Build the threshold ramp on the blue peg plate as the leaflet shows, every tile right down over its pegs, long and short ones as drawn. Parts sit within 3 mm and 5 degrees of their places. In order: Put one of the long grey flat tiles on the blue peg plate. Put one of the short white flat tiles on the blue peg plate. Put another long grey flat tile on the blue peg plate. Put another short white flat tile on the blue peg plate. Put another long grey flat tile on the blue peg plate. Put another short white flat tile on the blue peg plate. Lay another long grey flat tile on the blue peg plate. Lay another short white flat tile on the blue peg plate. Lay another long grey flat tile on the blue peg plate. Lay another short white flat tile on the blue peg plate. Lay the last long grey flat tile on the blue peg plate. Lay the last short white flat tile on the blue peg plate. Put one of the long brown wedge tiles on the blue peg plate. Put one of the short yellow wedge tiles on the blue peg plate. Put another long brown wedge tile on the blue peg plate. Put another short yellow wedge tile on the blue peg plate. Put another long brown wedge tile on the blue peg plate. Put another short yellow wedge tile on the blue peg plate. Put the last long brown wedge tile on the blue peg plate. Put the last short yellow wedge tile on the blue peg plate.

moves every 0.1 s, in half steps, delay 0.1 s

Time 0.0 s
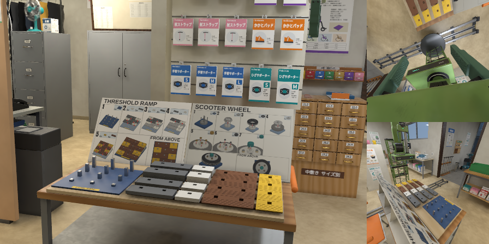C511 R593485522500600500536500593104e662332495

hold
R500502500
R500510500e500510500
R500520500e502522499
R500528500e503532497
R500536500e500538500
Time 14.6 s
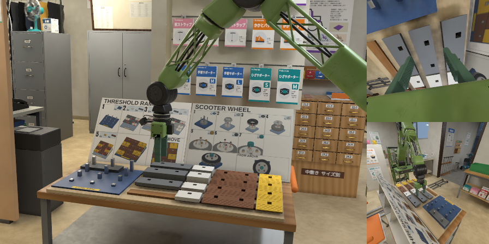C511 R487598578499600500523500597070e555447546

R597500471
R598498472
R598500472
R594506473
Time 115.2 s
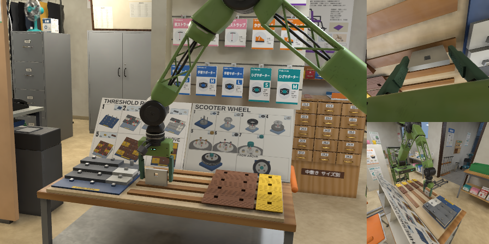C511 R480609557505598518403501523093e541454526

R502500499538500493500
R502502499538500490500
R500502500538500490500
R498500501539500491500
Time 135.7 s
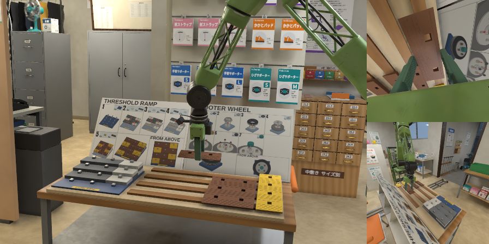C511 R513596586506598520523479595056e563438545

R399500512
R399500512
R398502513
R396502511
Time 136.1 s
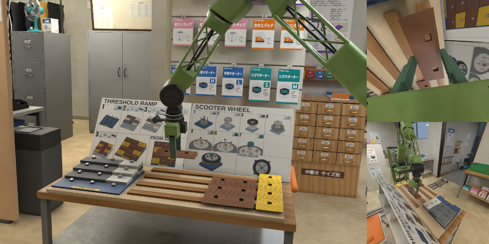C511 R490596589506598520523479595056e553448545

R398500513
R398500513
R398500513
R398500510
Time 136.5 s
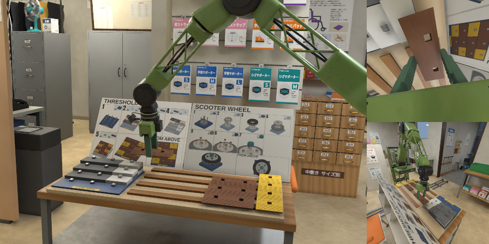C511 R467596592506598520523479595056e542461545

R399500512
R398502513
R398502513
R399502512
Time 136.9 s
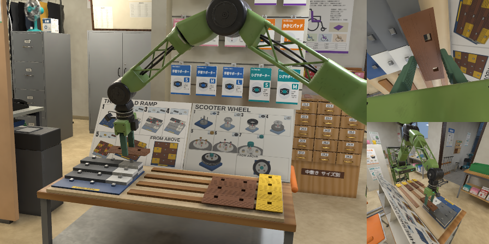C511 R444596595506598520523479595056e531477546

R404502511
R425508509
R452514508
R477514506
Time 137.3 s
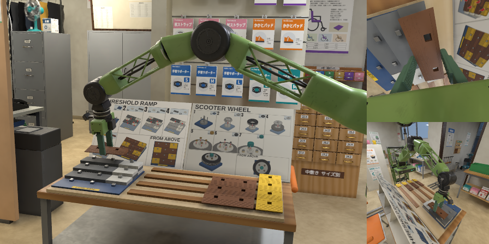C511 R425598597506598520523479595056e522495546

R491514502
hold
hold
hold
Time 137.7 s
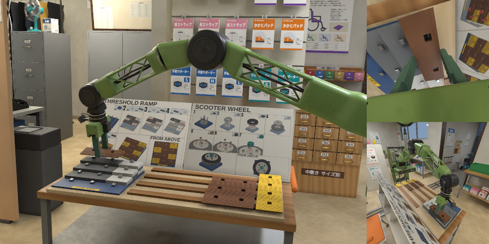C511 R423600597505598520523479595056e521496546

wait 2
R501508502
R501514502
R501516502
R500512500
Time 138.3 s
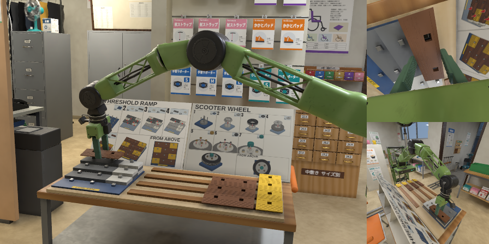C511 R424602597505598520523479595056e521498547

R500512500
R500512500
R500508500
R500506500
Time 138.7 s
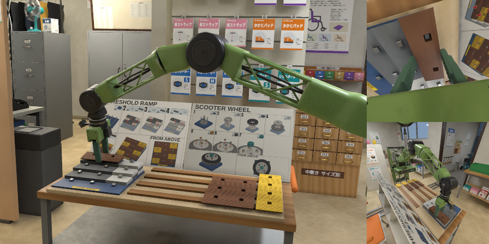C511 R424605597505598520523479595056e520499547

R500504500
hold
hold
R500500500500500500510
R500500500500500500505
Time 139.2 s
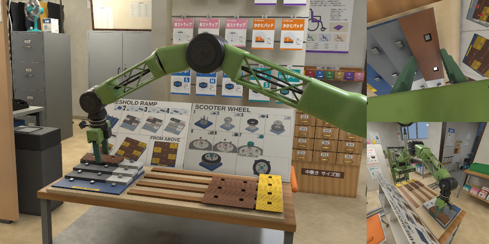C511 R424605597505598520523479595056e520499547

hold
hold
R500492500
R500472500
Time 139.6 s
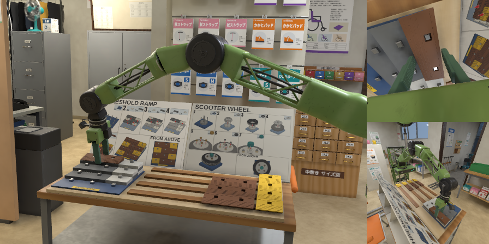C511 R424605597505598520523479595062e520499547

R503450500501498502500
R507434499
R520428497500496500504
R536436494
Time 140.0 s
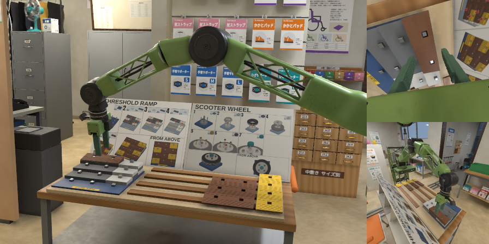C511 R425593597504598521522479595062e524489546

R555444492500496500500
R571458489500494500500
R587468487499494498500
R594480483499492498500
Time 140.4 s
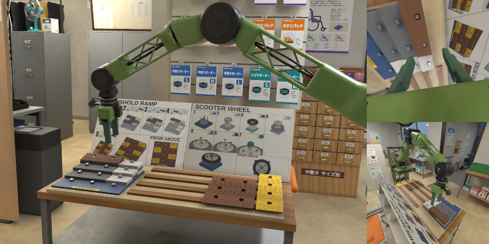C511 R439582595503598521518479596066e536469544

R599488482499492498500
R601494483499492498500
R600498484500492500500
R600498484500492500500
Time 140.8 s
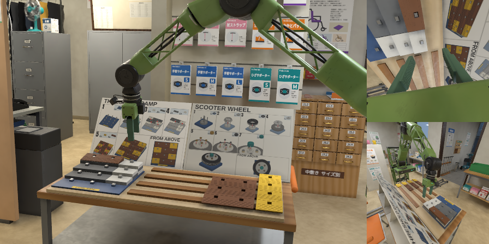C511 R461580591502598521511479597066e549451541

R600498484499492498500
R601500485499492498500
R600500484499492498500
R600500484500494497500
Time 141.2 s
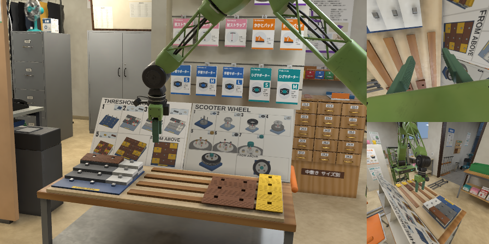C511 R483580588500598521505479598066e561438540

R598500485500494497500
R597500484499494498500
R584502486500496500500
R558506489500498500500
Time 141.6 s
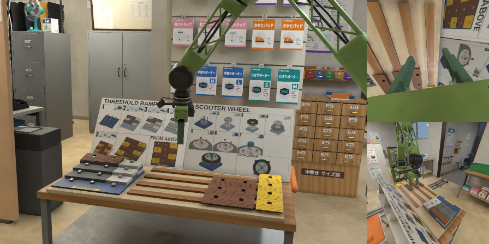C511 R505580584500598521500479598066e572429539

R532510495
R513512500
R503510500
hold
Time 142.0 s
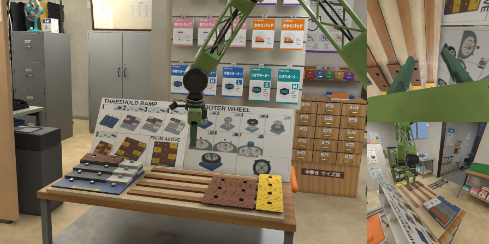C511 R511583583499598521500479598066e573428539

R500500500
hold
hold
B500503497
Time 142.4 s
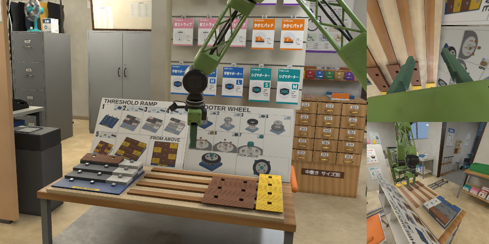C511 R511583583500598521500479598066e573428539

B500511488
B500522476
B499534464
B498544454
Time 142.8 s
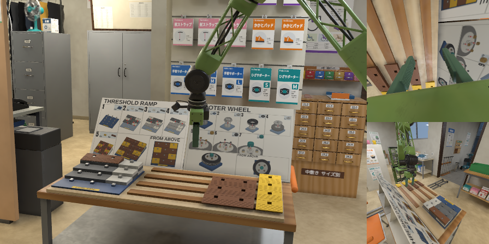C511 R516583586501598521507479597066e575428538

B496552446
B493557440
B491560437
B488559436
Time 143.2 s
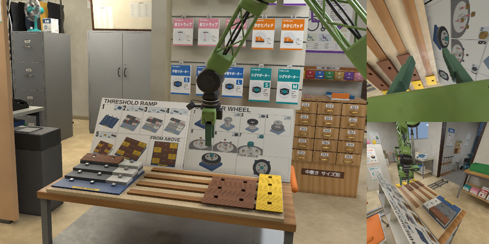C511 R532583590505598521524479595066e581428532

B485556438
B484550444
B484543451
B485534460
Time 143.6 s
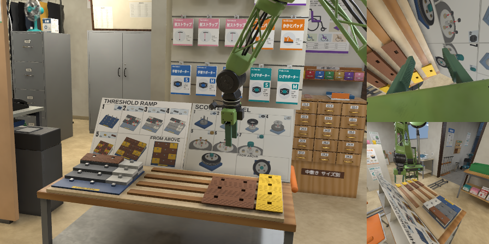C511 R553583590508598519540479589066e591428525

B489524471
B494513484
hold
hold
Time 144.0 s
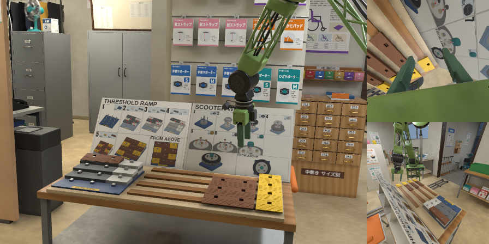C511 R561583590510598519545479586066e595428522

hold
hold
hold
hold
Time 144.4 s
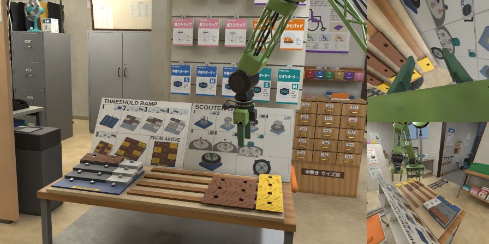C511 R560583590510598519545479587066e595428522

R515504490500498500500
R535512480500496500500
R559520468500490500500
R574530458500484500500
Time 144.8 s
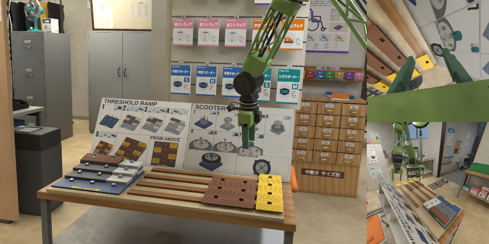C511 R568585586509598519542479588066e598426522

R579540455500482500500
R574546458500482500500
R555544469499486498500
R535538480499490498500
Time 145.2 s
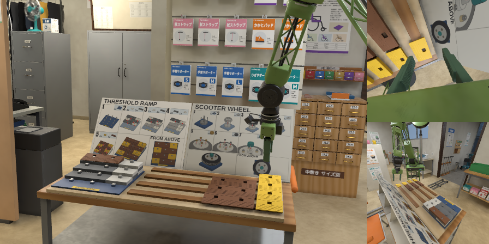C511 R584595577506598521530479593066e603427525

R523538484500492500500
R523538487500492500500
R518538491499494498500
R511540494500496500500
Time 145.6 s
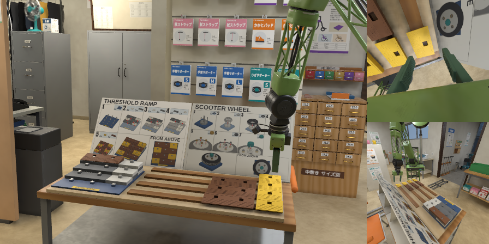C511 R588603574506598521524479595066e602431531

R506534495500496500500
R503524497
R500512500
hold
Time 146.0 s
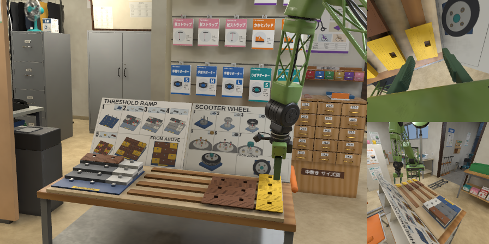C511 R589609573505598521523479595066e601435535

R500502500
hold
hold
hold
R499508498
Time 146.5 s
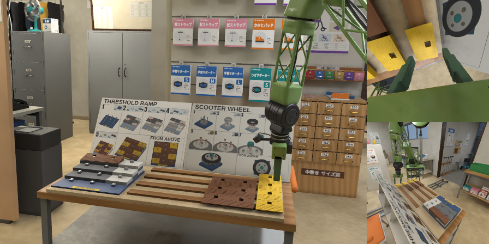C511 R589609573505598521522479595066e600435535

R497518500498500501500
R498524501
R500522500
R500516500
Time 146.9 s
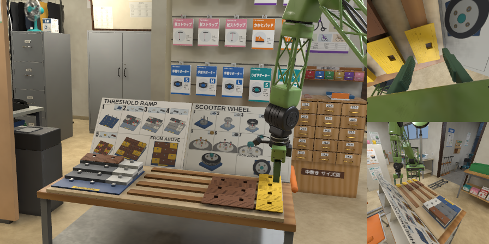C511 R589613573505598520523480595066e599439538

hold
hold
R500500500
R500500500500500500460
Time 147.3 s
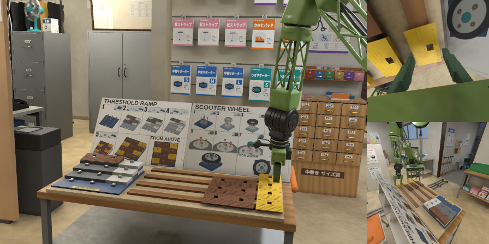C511 R589614573505598520523480595066e598439539

R500500500500500500460
R500500500500500500460
R500500500500500500460
R500500500500500500490
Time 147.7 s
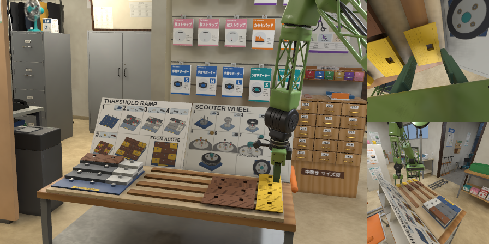C511 R589614573505598520523480595057e598439539

R500500500500500500490
R500490500500500500490
R499472498
R497462500
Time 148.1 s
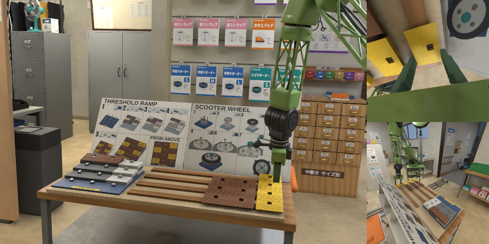C511 R589613573505598520523480595056e600437537

R491462502
R487464503
R487464500
R478466502
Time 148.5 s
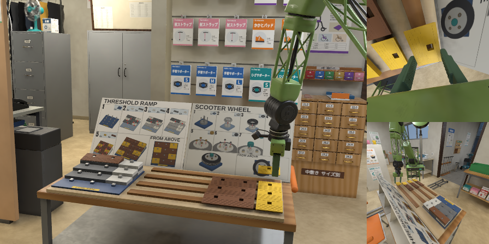C511 R587604574505598520523480595056e602431530

R464468503
R451472506
R439474508
R416480511
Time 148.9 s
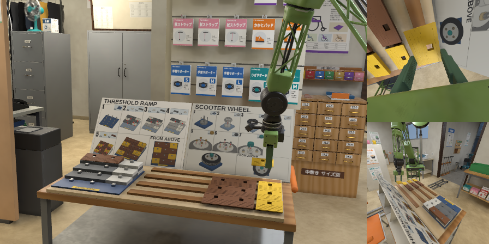C511 R578597575505598520523480595056e598428525

R402488512
R396496511
R396498514
R395500513
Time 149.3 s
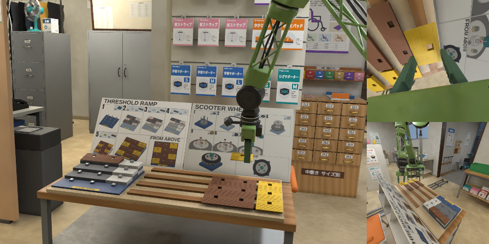C511 R556595577505598520523480595056e586432521

R396500511
R396500511
R396502514
R396500514
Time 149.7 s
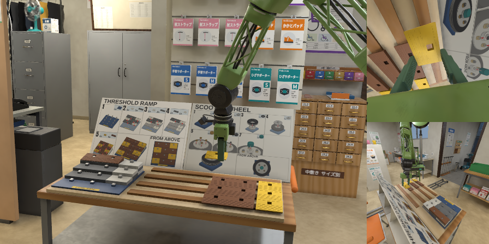C511 R533595580505598520523480595056e574439520

R396500511
R396500511
R396502511
R396500514
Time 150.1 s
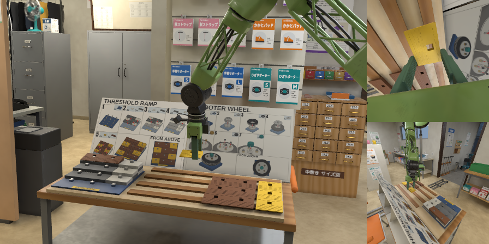C511 R510595583505598520523480595056e562448519

R395500513
R398500513
R396500511
R396500514
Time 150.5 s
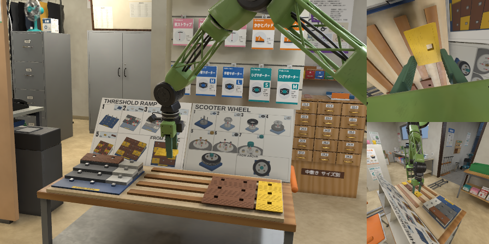C511 R486595586505598520523480595056e550459519

R398500513
R402502512
R415508509
R441518506
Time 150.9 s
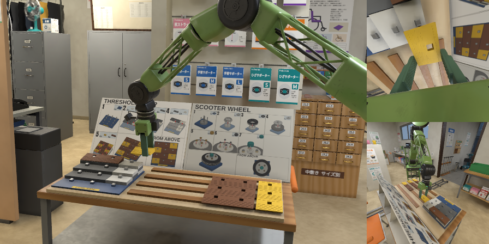C511 R464595588505598520523480595056e539472519

R468522505
R488518502
R500512500
hold
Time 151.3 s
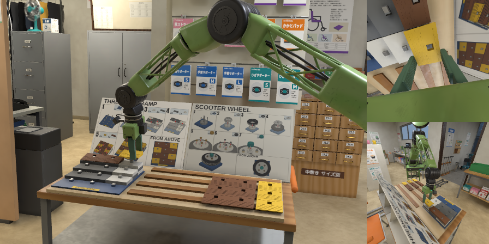C511 R458599589505598520523480595056e536477520

R500502500
hold
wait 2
R500506500
R500514500
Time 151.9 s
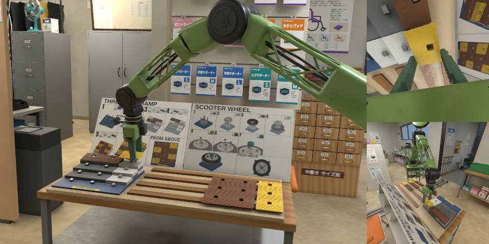C511 R458600589505598520523480595056e536477520

R500518500502500499500
R500514500
R499512498
R500512500
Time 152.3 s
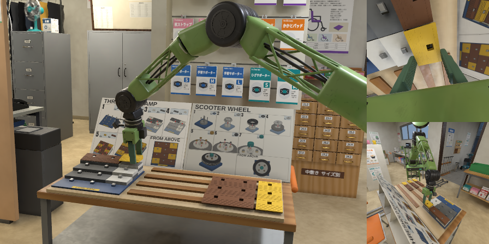C511 R458603589505598521523479595056e535479520

R500510500
R500506500
hold
R500502500
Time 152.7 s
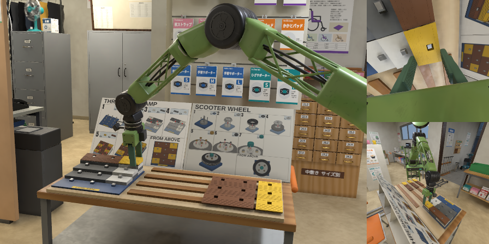C511 R458605589505598521523479595056e534480521

hold
hold
R500500500500500500510
R500500500500500500506
hold
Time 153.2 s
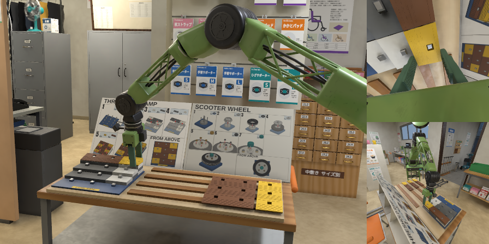C511 R458605589505598521523479595062e534480521

hold
R500496500
R500480500
R502462499
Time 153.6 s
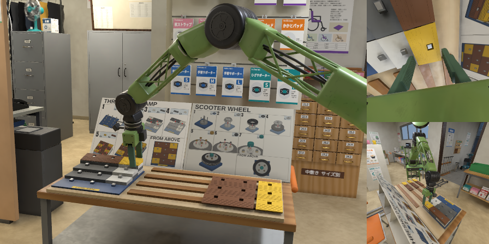C511 R458604589505598521523479595062e535479520

R513452497
R529454492500500500504
R559470484
R585486475
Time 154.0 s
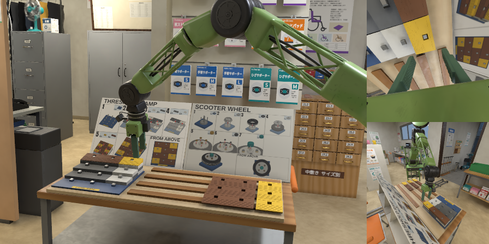C511 R465595587505598521523479595066e540469518

R600494471
R603498469
R603500469
R600500468
